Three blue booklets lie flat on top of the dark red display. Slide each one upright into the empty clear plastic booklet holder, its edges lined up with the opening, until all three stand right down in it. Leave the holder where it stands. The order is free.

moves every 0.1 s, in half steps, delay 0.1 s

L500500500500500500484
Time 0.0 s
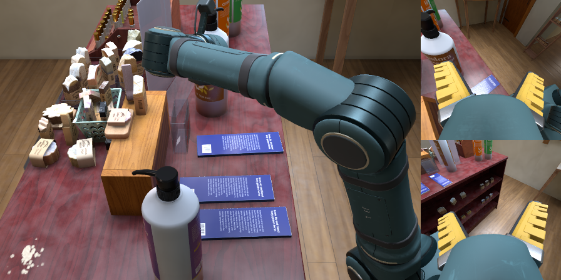C541 R660614421442535574572481566087e704595302 L510608440561542567575496434087e545583353

L501506501497504506500
L504516504492510515500
L508534509488518528500
L512552510483526538500
L515568513480532546500
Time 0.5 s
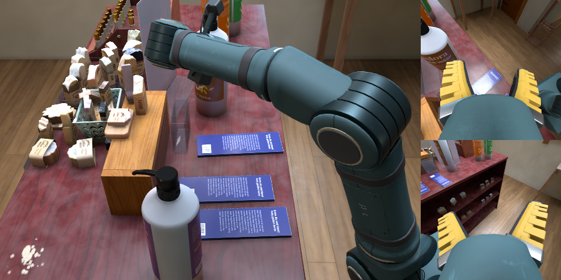C541 R660614421442535574572481566087e704595302 L512615441559559555566503425072e544583356

L515580513478534550500
L515592513478534550500
L514596512478534547500
L514600512477534549500
L509600510478532550500
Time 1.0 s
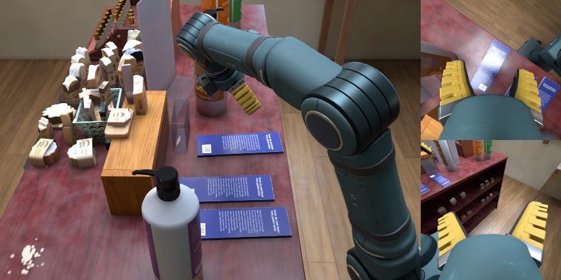C541 R660614421442535574572481566087e704595302 L516640445536590523534509407072e543584363

L507596507478532547500
L507590505480532546500
L504574504483526540500
L501550501489518529500
L500526500494510517500
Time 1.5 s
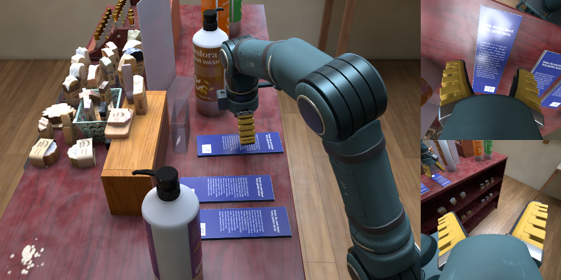C541 R660614421442535574572481566087e704595302 L517662446503600502507501400072e542585370

L499510499
hold
hold
L500504500
L501522499
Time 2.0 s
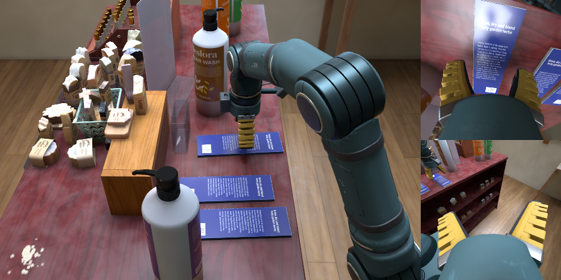C541 R660614421442535574572481566087e704595302 L517663446500600500505500400072e542585371

L503540500
L501544501
L499536501
L500518500
hold
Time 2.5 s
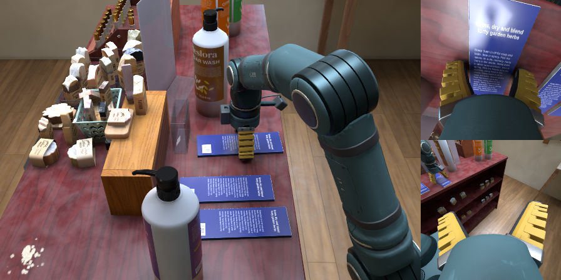C541 R660614421442535574572481566087e704595302 L517673446500600500506500400072e541586374

hold
L500502500500500500460
L500502500500500500460
L500500500500500500460
hold
hold
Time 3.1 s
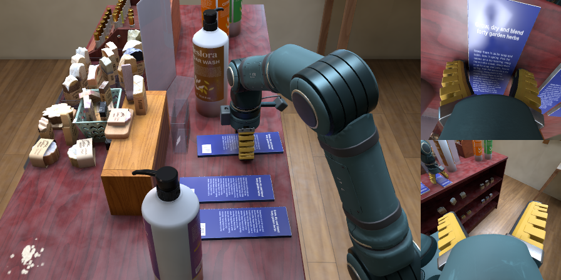C541 R660614421442535574572481566087e704595302 L517672446500600500505500400069e541586374

L500502500500500500460
L499506501500500500490
L499506501500500500490
L499506501500500500490
hold
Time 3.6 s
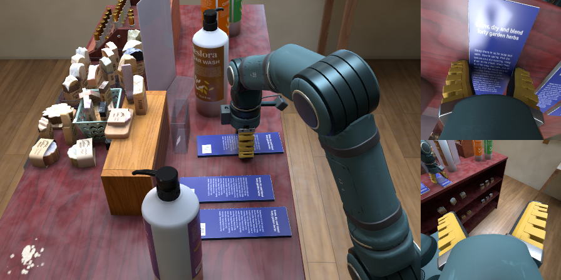C541 R661614421442535574572481566087e704595302 L517672446500600500505500400063e541586374

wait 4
L499482499497504500500
L499458496492508500500
L499440490476522500490
L499436482463536501490
L497440481457542501490
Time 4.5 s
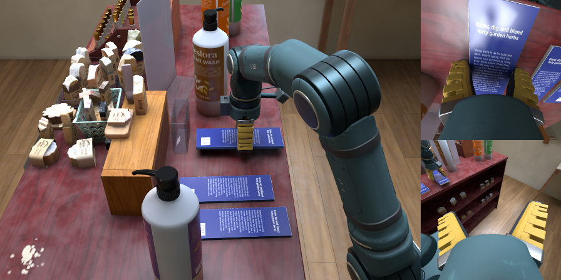C541 R660613421442535574572481566087e704595302 L517662444499599488493488401063e542586375

L495442483453544499500
L495444483453544499500
L495444486455546501500
L493446490455546501500
L492448491453546499500
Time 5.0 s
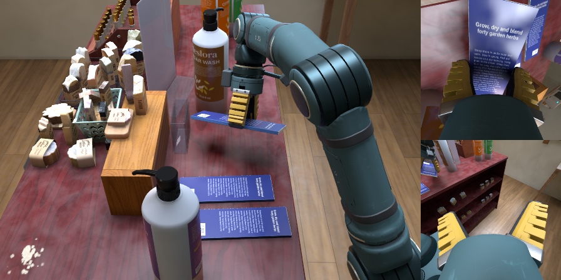C541 R660614421442535574573481566087e704595302 L516647440485586452456451425063e542588384

L490452493455544501500
L489454494456542502500
L492464497463534501500e513502520
L492476500473526500500e525496515
L493480501479522501500e531494513
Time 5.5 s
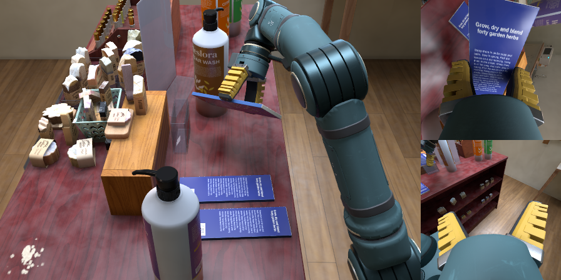C541 R660613421442535574573481566087e704595302 L513635438463563432436430469063e545589390

L492478500477522502500e531494510
L487472501469530502500e529494508
L483466502460540501500e524494505
L480466505456544500500e516496499
L477468508455546501500
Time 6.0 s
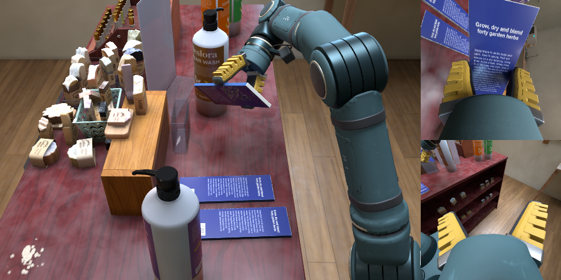C541 R660614421442535574572481566087e704595302 L509627439442543431433427511063e552587391

L473472509455544501500
L471474510455544501500
L470478514456546500500
L467482514456546500500
L463486515455544501500
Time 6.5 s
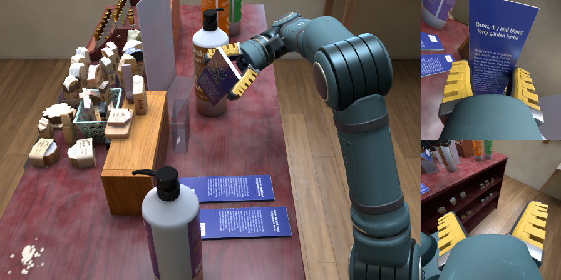C541 R660614421442535574572481566087e704595302 L502620442416516449450443565063e550586386

L460490518456544502500
L457494521457546501500
L454496521456544500500
L451502521456542500500
L450506522459542500500
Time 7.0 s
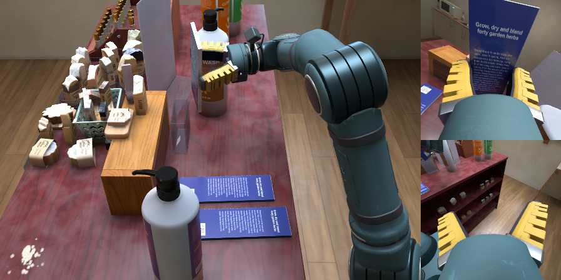C541 R660614421442535574572481566087e704595302 L490618447401501485485479597063e545585376

L460506518469534499500
L473504512480522499500
L486502505490512501500
L496500501497504500500
L500500500
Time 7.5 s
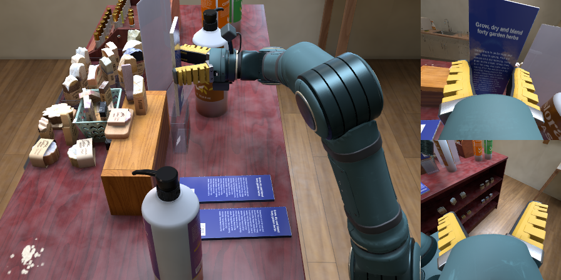C541 R660614421442535574572481566087e704595302 L482620451400500507507501600063e542585371

hold
L500502500
L500512500501500501500
L501526501
L501542501
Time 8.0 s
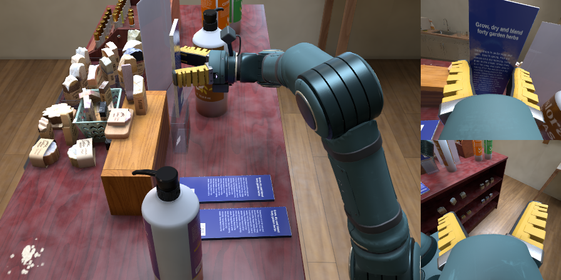C541 R660614421442535574572481566087e704595302 L482622451400499507507500600063e543585372

L499554501500498497500
L494560500500498494500
L493562498499500490500
L492556500500500489500
L492550500499500490500
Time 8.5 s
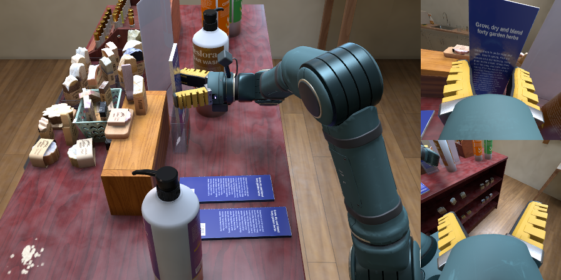C541 R660614421442535574572481566087e704595302 L481638451400505507507499600063e545586381

L493540501498500491500
L494534500499500493500
L497518500
L499504499500500497500
L500500500
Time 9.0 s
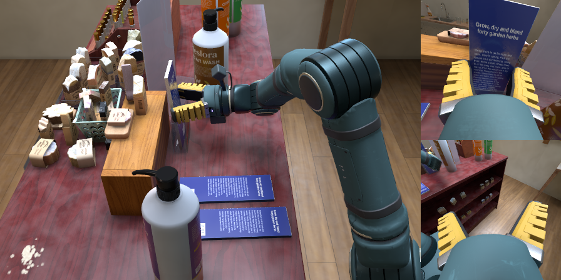C541 R660614421442535574572481566087e704595302 L479645451401510507507500600063e546587384

hold
L501500501500500500512
hold
L500500500
hold
hold
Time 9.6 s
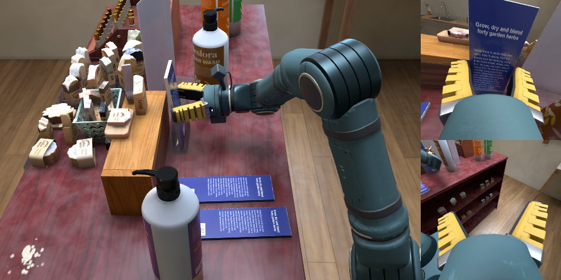C541 R660614421442535574572481566087e704595302 L479645451401511506506500600071e546587384

hold
L503500500
L518496499
L538492497
L548490496
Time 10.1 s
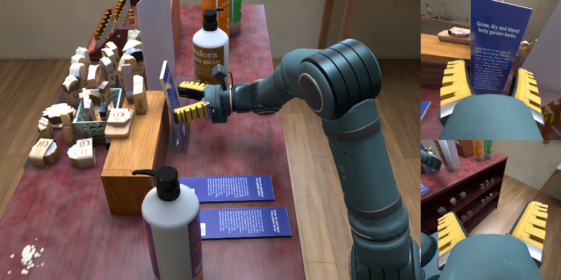C541 R660614421442535574572481566087e704595302 L482645451401511507507500600070e546587383

L545492496
L527494500
L508498500500500500500
hold
hold
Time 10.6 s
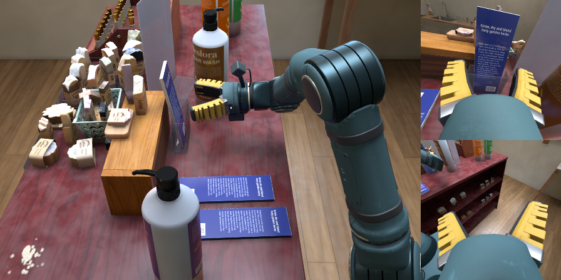C541 R660614421442535574572481566087e704595302 L490643450401511507507500600070e546586381

L504500499508492500500
L509500498517482501500
L513500496527470500500
L516498494537460499500
L519500488540456499500
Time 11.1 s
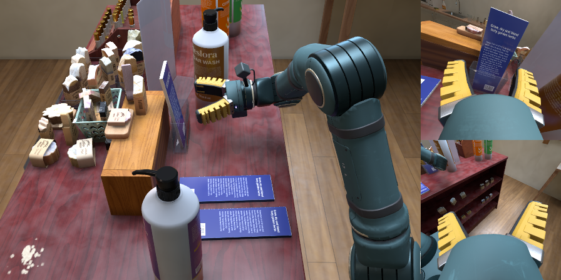C541 R660614421442535574572481566087e704595302 L492643449401512488486480597070e549587388

L519502485540454499497
L518502484540454499500
L518504481540456499500
L518506478540456499500
L518506475541454497500
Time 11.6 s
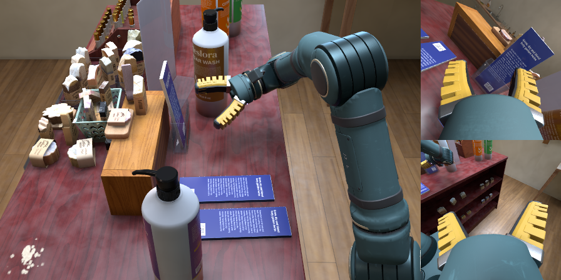C541 R660614421442535574573481566087e704595302 L498644444414524454449447568068e552589395

L517506474540454499500
L517508471540454499500
L515510469540454499500
L515512469541454497500
L514512468541454497500
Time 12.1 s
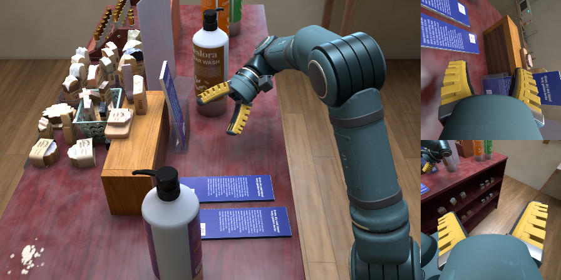C541 R660614421442535574572481566087e704595302 L502646436440547436429431516068e550589393

L513514467540454499500
L514514465540454499500
L514516465543454499500
L511518465543456499500
L509518465541456497500
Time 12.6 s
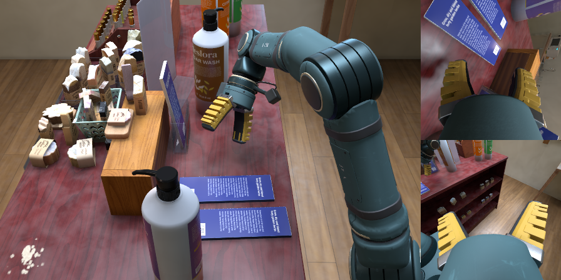C541 R660614421442535574572481566087e704595302 L506651427468573440434437459068e545586380

L509518465541454497500
L510520466541454497500
L508522468540454499500
L506522468540454499500
L504522469541456497500
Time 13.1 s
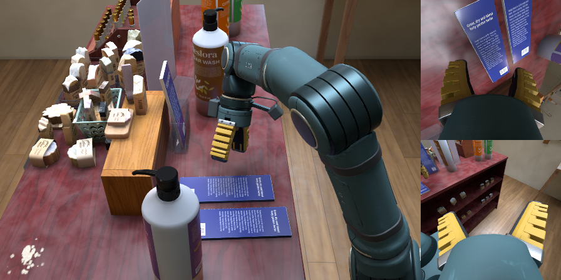C541 R660614421442535574572481566087e704595302 L508656418491593463461463416068e538586359

L503522470541456497500e477514401
L503522473540456499500
L502522476537460499500
L502518482528468498500
L500512489518480499500
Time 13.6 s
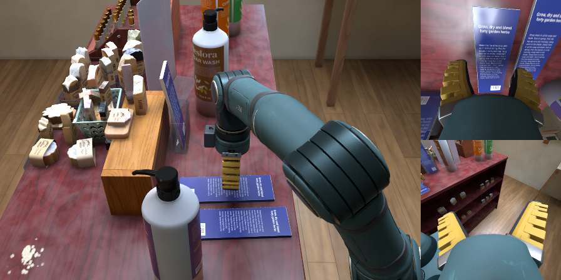C541 R660614421442535574572481566087e704595302 L509662411500600496497496400068e535590336

L499506496508490500500
L499502499
hold
hold
L499522499
L499542499
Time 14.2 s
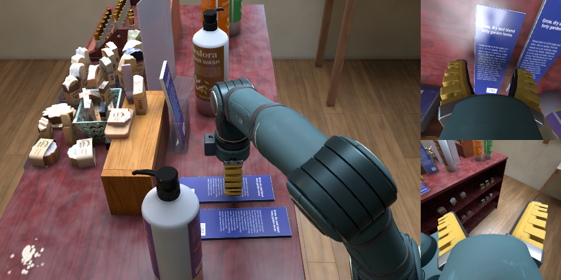C541 R660614421442535574572481566087e704595302 L509664410500600500502500400068e535590335

L499544501
L499536501
L500520500
hold
hold
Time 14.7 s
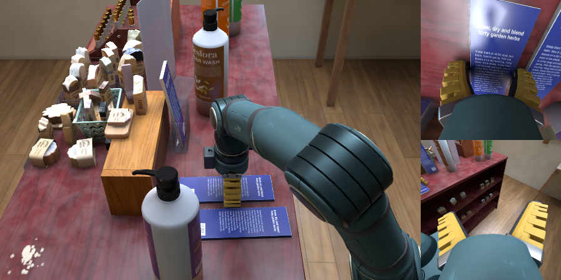C541 R660613421442535574572481566087e704595302 L508672410500600500502500400069e535589338

L500502500500500500460
L500502500500500500460
L500502500500500500490
L500502500500500500490
L500502500500500500490
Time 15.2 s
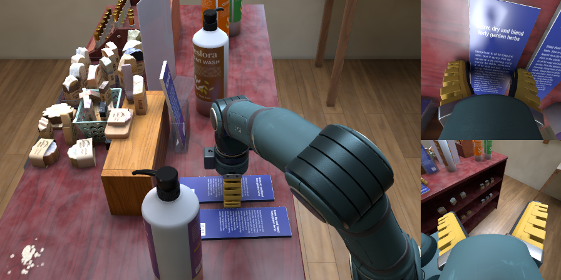C541 R660614421442535574572481566087e704595302 L508672410500600500502500400068e535589338

L500504500500500500490
L501504501500500500490
L501504501500500500490
L501504501500500500490
L501504501500500500490
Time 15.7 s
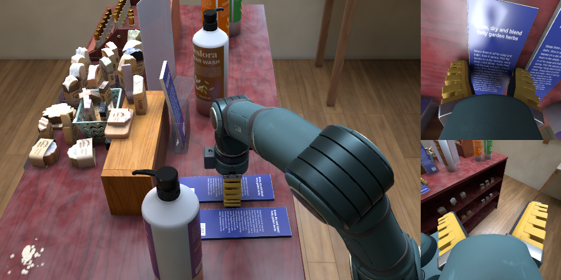C541 R660614421442535574572481566087e704595302 L508672410500600500502500400064e535589338

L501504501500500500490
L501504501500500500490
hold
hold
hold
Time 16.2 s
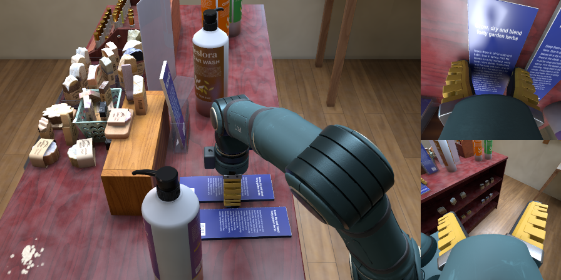C541 R660613421442535574572481566087e704595302 L508672410500600500502500400063e535589338

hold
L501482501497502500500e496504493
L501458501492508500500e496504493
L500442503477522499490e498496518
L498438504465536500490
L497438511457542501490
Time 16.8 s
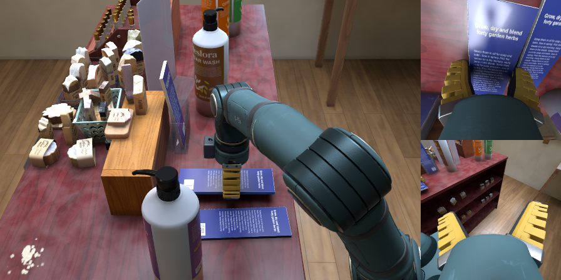C541 R660613421442535574572481566087e704595302 L509662410499599488490488401065e535589341

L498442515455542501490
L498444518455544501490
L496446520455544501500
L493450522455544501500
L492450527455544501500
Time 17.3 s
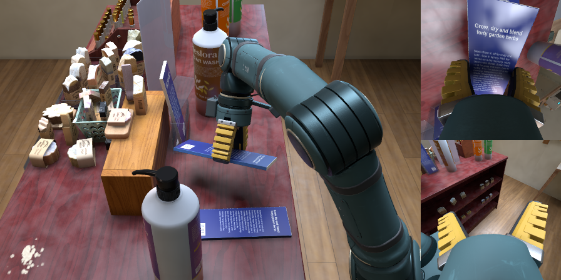C541 R660613421442535574573481566087e704595302 L508647415486586452453451426065e539585362

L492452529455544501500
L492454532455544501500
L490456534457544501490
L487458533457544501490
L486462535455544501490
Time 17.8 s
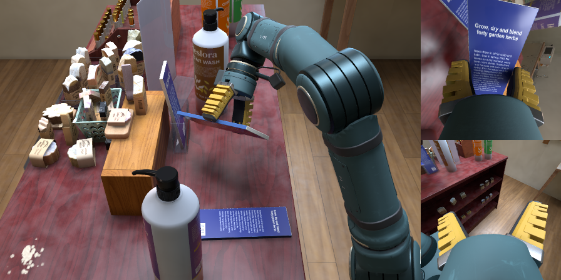C541 R660614421442535574573481566087e704595302 L505634423461561432433430476064e545585378

L484464536455546501490
L483468538457544501490
L480470537456544502490
L480472537455544501490
L479476536456544500500
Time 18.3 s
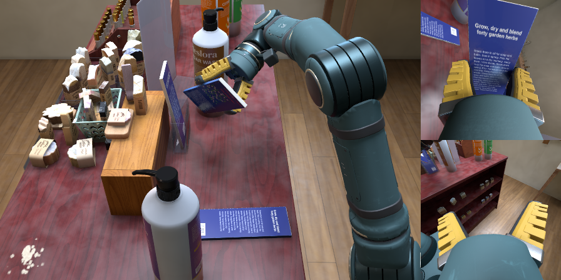C541 R660614421442535574573481566087e704595302 L500625434431532435436432535063e549586386

L476480536457546501500
L475482534457544501500
L472484534455544501500
L470490533456544500500
L468494530456546500500
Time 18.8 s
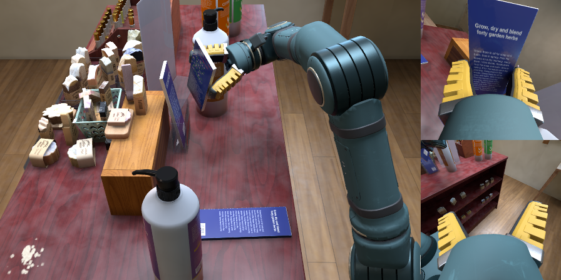C541 R660614421442535574572481566087e704595302 L493620444408509461461458582063e548586384

L465496524457544501500
L465500521457544501500
L465504518462540500500
L471504513470532500500
L480504508480522499500
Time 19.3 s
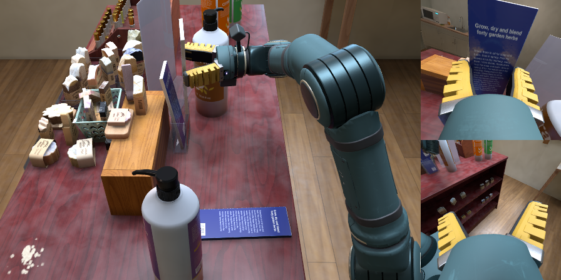C541 R660614421442535574572481566087e704595302 L484619450400500497497493600063e544585374

L490502504490510498500
hold
L500500500500500500500
hold
L500502497
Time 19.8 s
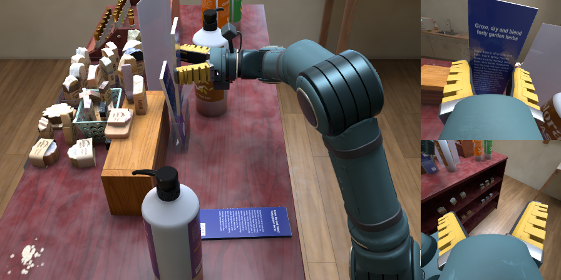C541 R660614421442535574572481566087e704595302 L482620451400500505505500600063e543585373

L500514497
L501530499
L501544501
L501552501500500497500
L500558500499500493500
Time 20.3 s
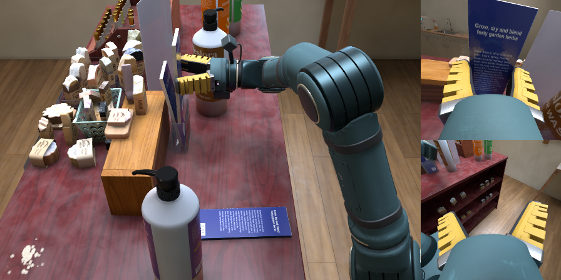C541 R660614421442535574572481566087e704595302 L483629451400501504504500600063e544586377

L499560499500500492500
L496554498500500492500
L493550501499500490500
L493540501499500490500
L494532500
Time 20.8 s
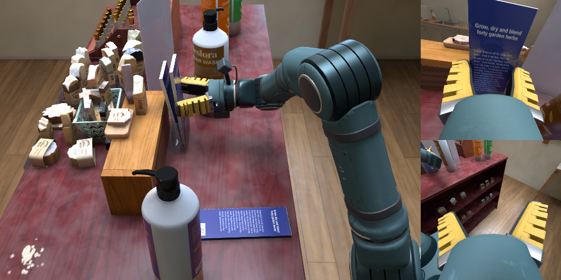C541 R660614421442535574572481566087e704595302 L481643451401509504504500600063e545587384

L497516500500500497500
hold
L500500500
hold
L500500500500500500512
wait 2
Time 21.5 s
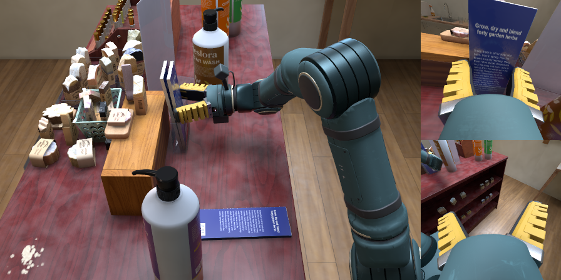C541 R660614421442535574572481566087e704595302 L481645451401510504504500600063e546587385

hold
hold
hold
L503500500
L521496499
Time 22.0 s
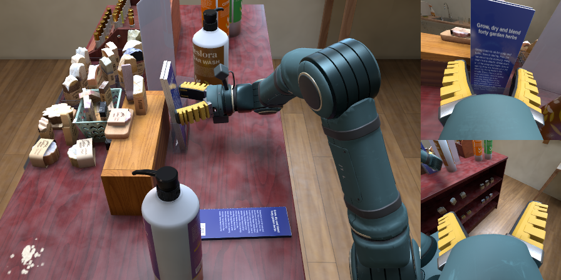C541 R660614421442535574572481566087e704595302 L481645451401510504504500600070e546587385

L543490499
L550490498
L541492497
L524496500
L507500499
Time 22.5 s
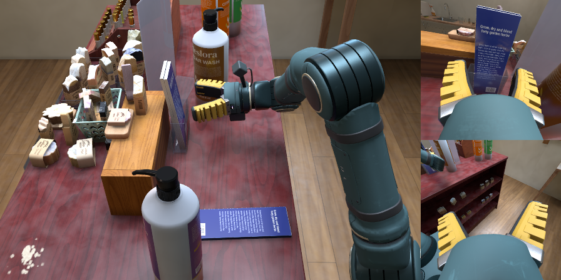C541 R660614421442535574572481566087e704595302 L491643450401510504504500600070e546586382

hold
hold
L504498499508492500500
L509498498517482501500
L513500493527470500500
L519500488535460500500
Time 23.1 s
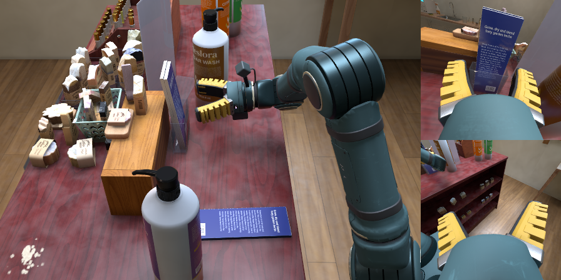C541 R660613421442535574572481566087e704595302 L493643450401510496495491599070e548587386

L521500481538456500500
L521500475541454500500
L521502470541454500500
L521504467540456499500
L520504463540456499500
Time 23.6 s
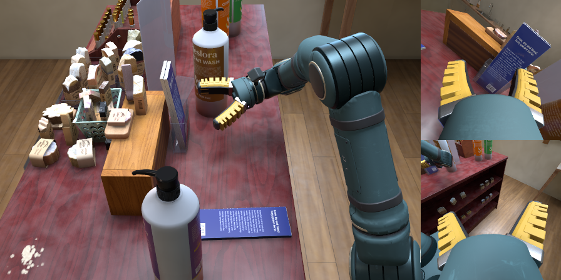C541 R660614421442535574573481566087e704595302 L498644443410519461457456579070e551588392

L520506457540454499500
L520508451541454500500
L519508450541454500500
L518510448540454499500
L519512447541454497500
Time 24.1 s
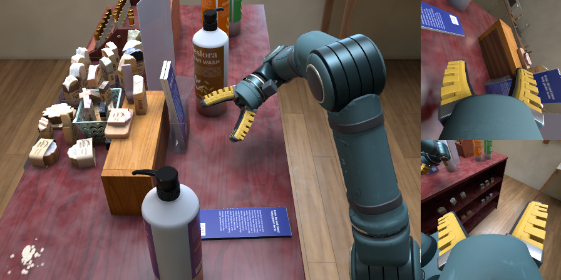C541 R660614421442535574572481566087e704595302 L504645431433540438432434532070e548587386

L519512444540454499500
L519512444540456499500
L516514444541456500500
L516516444541454500500
L515518443540454499500
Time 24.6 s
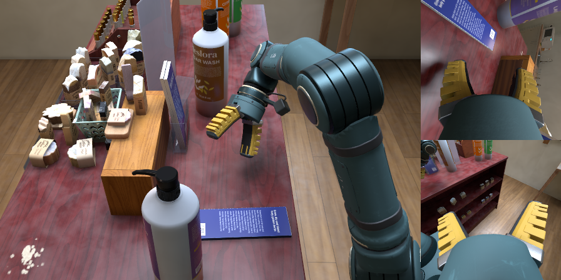C541 R660614421442535574572481566087e704595302 L509649415461566436430433475070e541585367

L514518444540454499500e466510404
L514518447540456499500e467516400
L512520448541456497500
L511520449541454500500
L509522451541454500500
